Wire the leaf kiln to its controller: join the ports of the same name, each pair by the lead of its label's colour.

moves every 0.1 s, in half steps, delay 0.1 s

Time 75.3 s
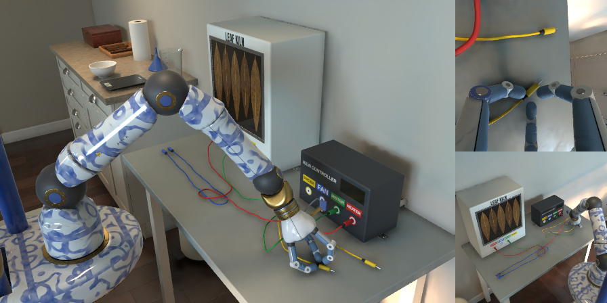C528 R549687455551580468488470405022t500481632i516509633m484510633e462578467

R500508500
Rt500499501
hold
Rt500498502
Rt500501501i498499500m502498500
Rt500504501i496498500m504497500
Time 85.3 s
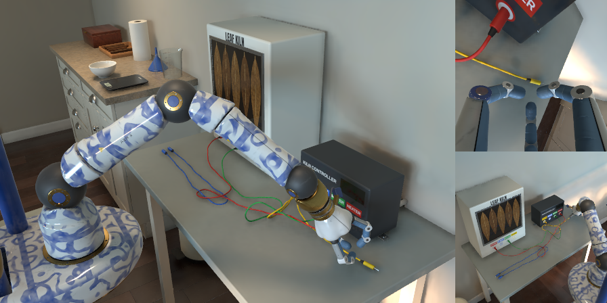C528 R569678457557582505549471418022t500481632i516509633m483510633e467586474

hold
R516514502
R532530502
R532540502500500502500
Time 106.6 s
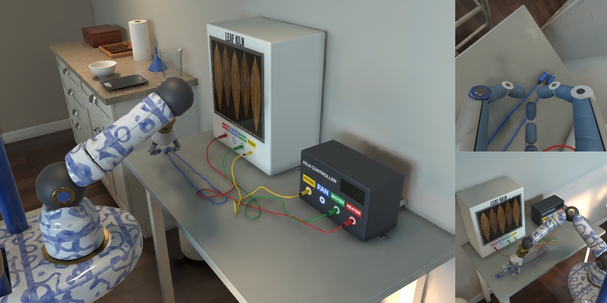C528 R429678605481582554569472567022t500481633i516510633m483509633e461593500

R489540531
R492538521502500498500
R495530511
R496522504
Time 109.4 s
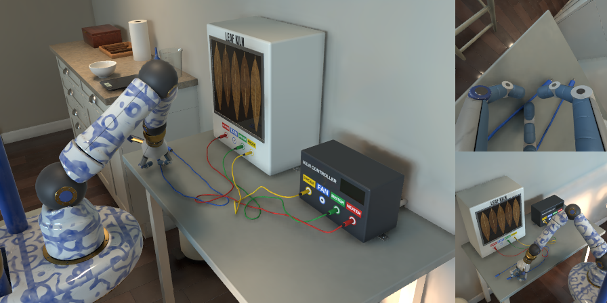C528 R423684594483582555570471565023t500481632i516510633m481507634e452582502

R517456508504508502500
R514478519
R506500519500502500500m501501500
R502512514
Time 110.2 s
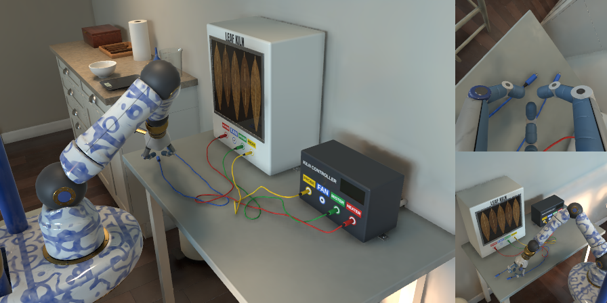C528 R426678597485580558573470561023t500481632i516510633m483510633e454581498

R496516515
R493534527500498500500
R493540527500496500500e498528536
R496538517e493520531
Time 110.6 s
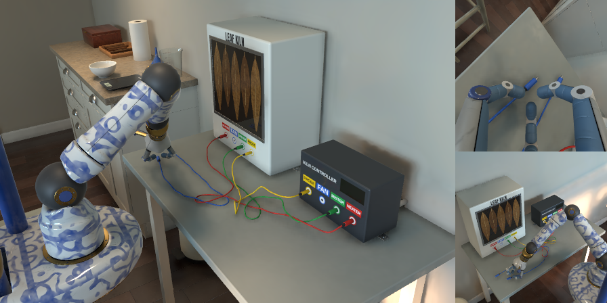C528 R425683601484580557573470562023t500481632i516510633m483510633e454584502

R499530508e490512523
R500522504e490504515
Re493500509
hold
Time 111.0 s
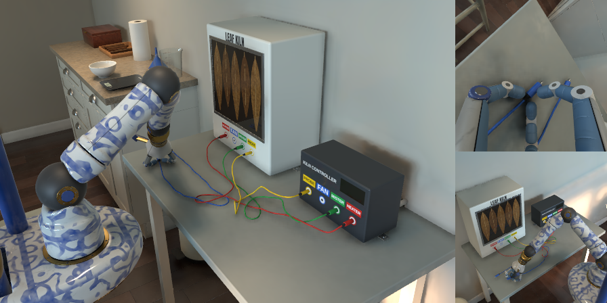C528 R425689603484580557572470562022t500481632i516510633m484510632e452587507

R500504500
Rm499499500
Rt500500501
Rt500502501i497498500m501497500
Rt500504501i496497500m503497500
Rt500505500i496497500m503497500
Rt500505500i495497500m503497500
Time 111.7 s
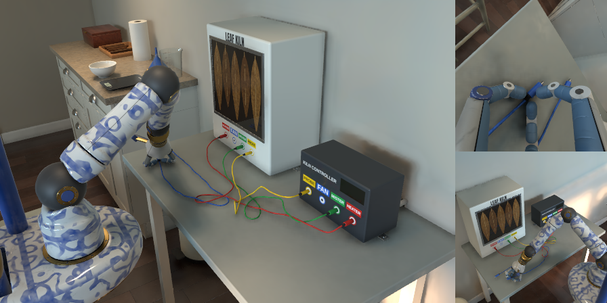C528 R425689603484580557572470562018t500483633i514508633m486509632e452587507

Rt500504500i495497500m503497501
Rt500504500i495497499m503497500
Rt500499500i500500499m504497500
Ri500500499m504497500
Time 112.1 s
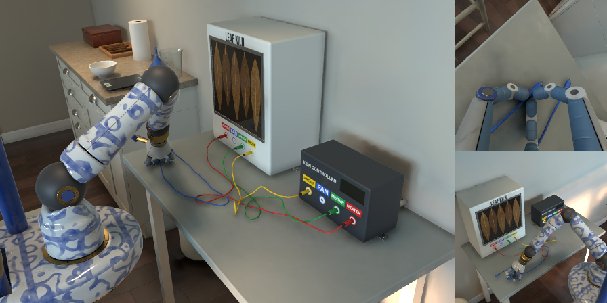C528 R425689603484580557572470562009t500488633i511506633m489507633e452587508

Rt500501499i499499499m500499499
Rt500505498i494497497m503498497
R500498500
R502488500
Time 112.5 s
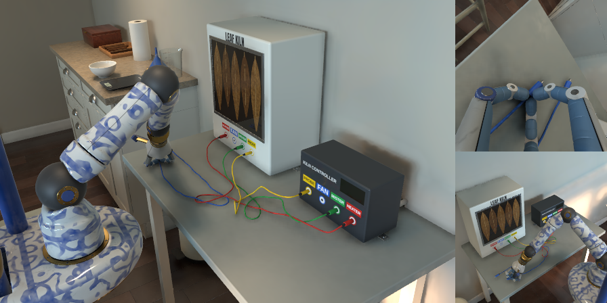C528 R425689603484580557572470562007t500488633i510506632m491505632e452587508

R502476498t500504497i497498499m505497496
R501466494t500505497m506495495
R503462490i497498499
R503468490t500505497i496498498m507495495
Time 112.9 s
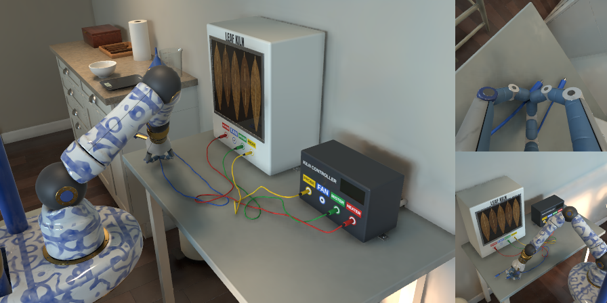C528 R425684602484580557572470562002t500490632i506503630m491506632e454586504

R503478490500498502500t500506496i495497497m508494494
R501490494t500507496i495497497
Rt500507495i494497496m509494493
Rt500508495i494496496m510493492
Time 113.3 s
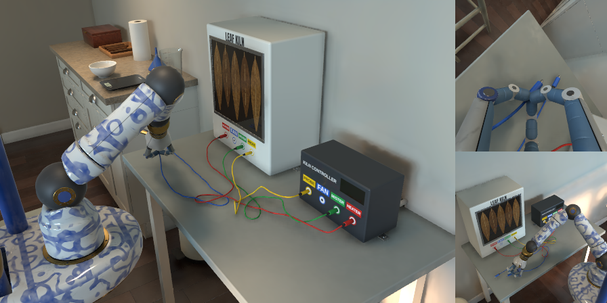C528 R426680600483580557572470563001t500490633i505503630m491506633e456585500

R500498500i493496495m511492491
R502496498500502500500
R505478491502508500500m510493492e477466492
R513460487502516500500e462444484
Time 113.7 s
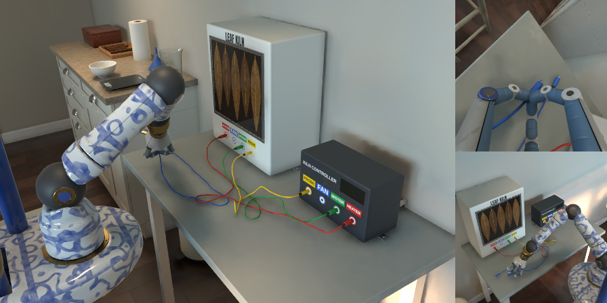C528 R426679600483580557572470562001t500490633i505503630m492506633e456585499

R533456486500530500500i494496496
R553462492500544500500
R563480501502550500500t500509494i492495495m512492491
R565494509502552498500t500510493i491495493m513491489
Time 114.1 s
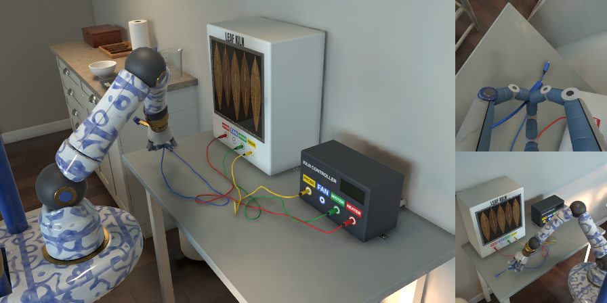C528 R433671598496579561584470545001t500490633i505503630m492506633e444571497

R562496513502548498500e405476547
R554494512502544496500t500511492e464498524
R553498510502544496500i491494493
R558500514502548498500
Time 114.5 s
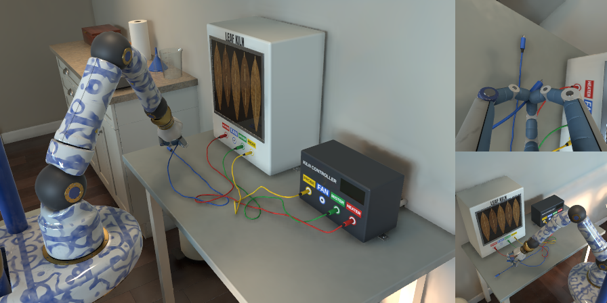C528 R447669600518578560594469511001t500490633i504503630m492506633e426565505

R562502515502552496500t500510493i492495494m512492490
R568504515502556496500i491494493m513491489
R572508514504558496500
R573514522502554496500t500511492
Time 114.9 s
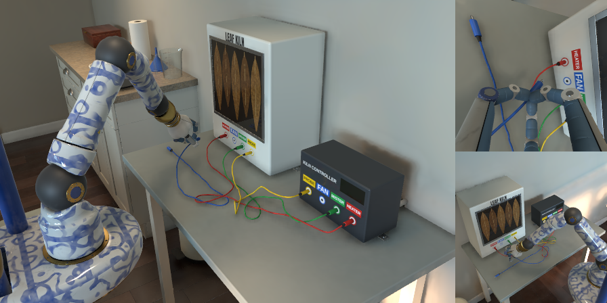C528 R461669603541576550591468474001t500491633i504503630m492506633e426569511

R571518526502548496500
R563522527502538496500
R555524526500524496500
R541520522500512498500
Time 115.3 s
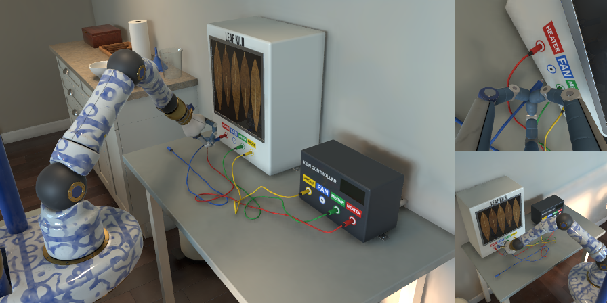C528 R477672608557575534576468443001t500491633i504503630m492506634e429581521

R528516515
R515508506t500509493i492495494m512492490
Rt500508495i494496496m510493492
hold
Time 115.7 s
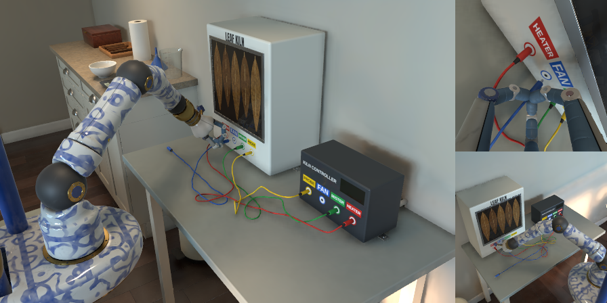C528 R484675611559574531572467439001t500491633i504503630m492506634e432587525

hold
Rt500508494
hold
hold
R506500503
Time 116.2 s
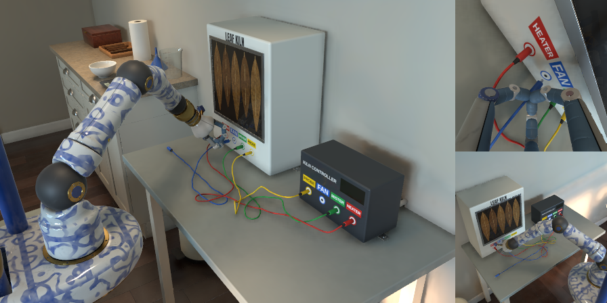C528 R484676611559574531572467439001t500491634i505503631m492506634e432587525

R511500509
R511502507
R510502503
R510504499
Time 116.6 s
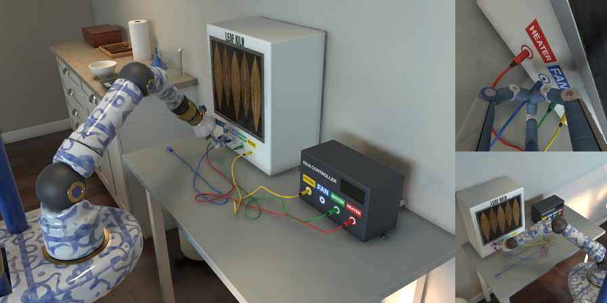C528 R486676612559574531572467439001t500491634i505503631m492506634e433589525

R510506499
R508504503
R509500505
Rt500509493i493495494m512492490
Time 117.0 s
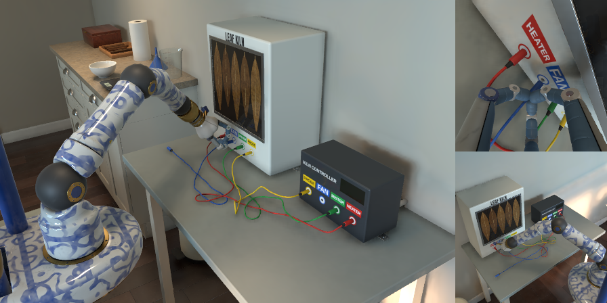C528 R487677613559574531572467439001t500491633i504503630m492506634e434591526

Rt500510492i491495493m513491489
Rt500511492i490494492m514491488
hold
R504500502t500512491i489493491m515490487
R511500505t500513491m516489486
R519500508i488493490
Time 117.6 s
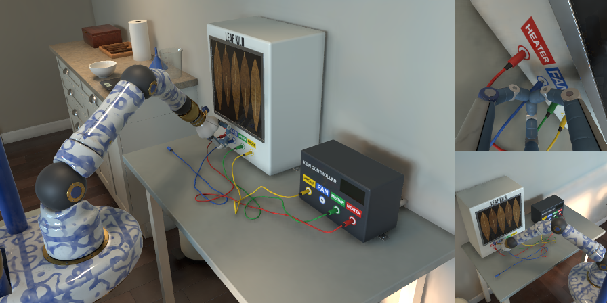C528 R488677613559574531572467439001t500491633i504503630m491506634e434591526

R525498509
R525500509
R521500510
R519500508
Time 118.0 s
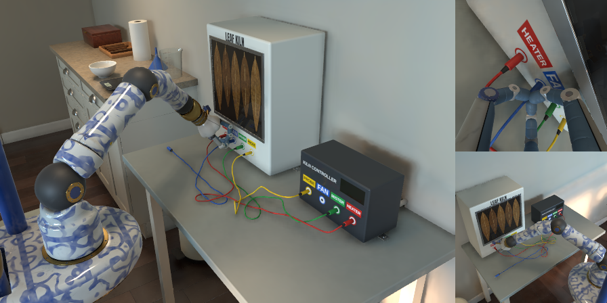C528 R489677614559575531573467440001t500491633i503503630m491506634e435593526

R513500505
R508502499
R502502498
R498500496
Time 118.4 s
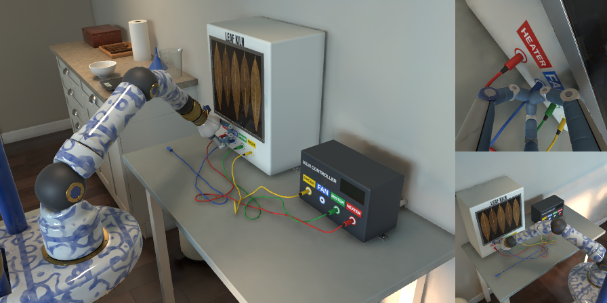C528 R489677614559574531573467439001t500491633i503503630m490506634e435592526

R498500496
R500500496
hold
Rt500513490m517489484
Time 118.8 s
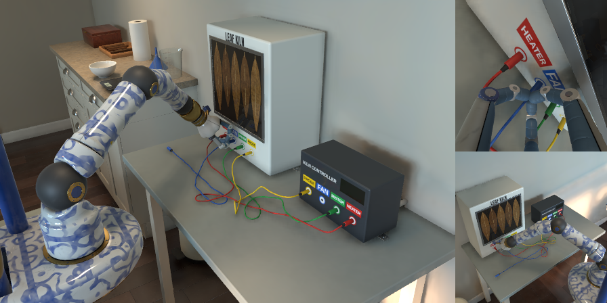C528 R489677613560574531572467439000t500491634i504503631m491506634e435591526

Rm517489485
Rt500508493i494496494m512492489
R498500496t500498497i504502499m501498495
R496500496t500491499i512506502m493503498
R491496495t500490499i512507502m491503499
R479480490500498500500t500492501m492504501
R466466486498492500500t500497501m496502501
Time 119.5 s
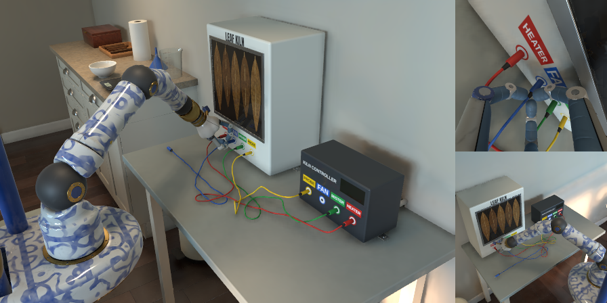C528 R488677613560574531572467439015t500484632i512507632m487508632e435591525

R452460483498472502500
R440460486498450504500
R438468489498438504500
R439478495498434504500
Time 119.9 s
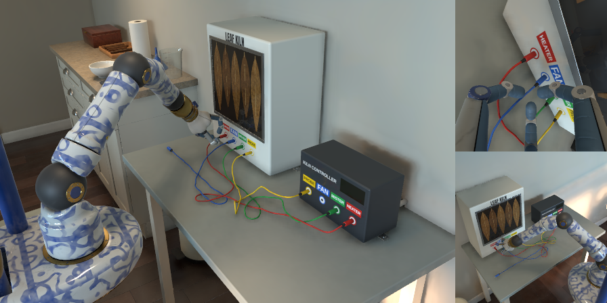C528 R478669610551575542584467456023t500480633i517510632m483509633e433579517

R440490501498432504500
R442496504498430504500
R443502508498430504500
R445504510498432502500
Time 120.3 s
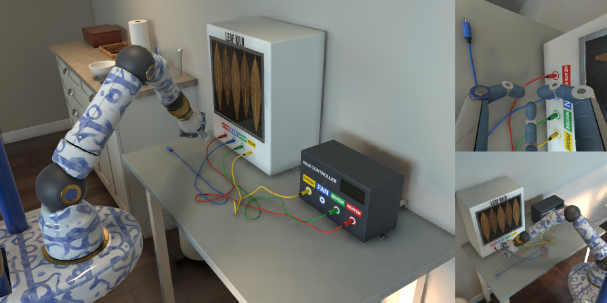C528 R464666610525577559595468503023t500480633i517510632m483509633e441574506

R445506512498432502500
R445510512500430502500
R449516514500434504500
R452522517500440502500e544606513
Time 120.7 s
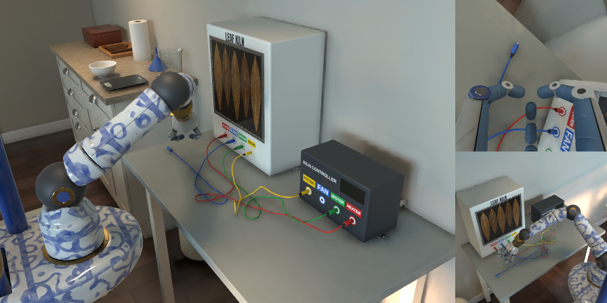C528 R450669612493579561581468550023t500480633i517510632m483509633e462592498

R456530519500448502500e521590528
R464534516498458502500
R475532515500474500500
R483528514500486500500
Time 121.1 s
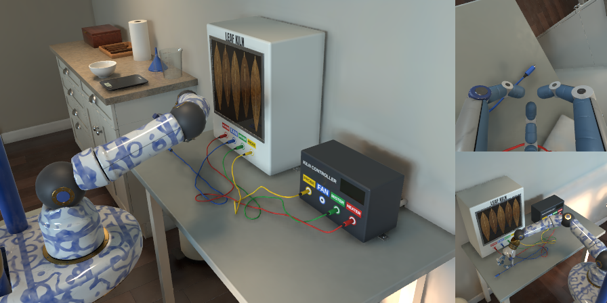C528 R440675615470580553555470578023t500480633i517510632m483509633e467611503

R491514507500494500500
hold
hold
hold
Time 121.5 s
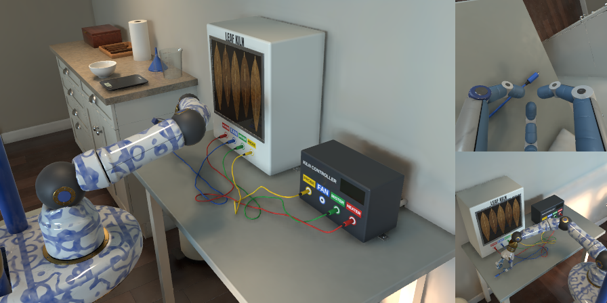C528 R438678617466579551550470581023t500480633i517510632m483509633e467616506

R493510511
R486522522
R483530526
R484530522
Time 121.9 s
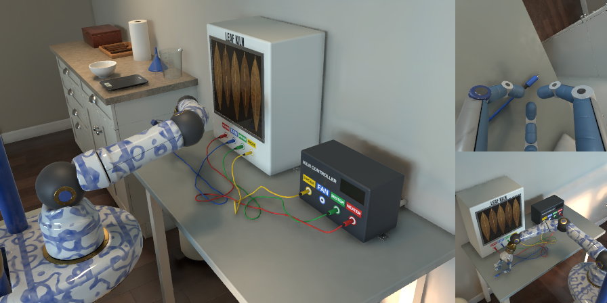C528 R436682620466580550550470581023t500480633i517510632m483509633e465618508

R490530515502502500500
R495526509
R496520502
R498514500500500500500
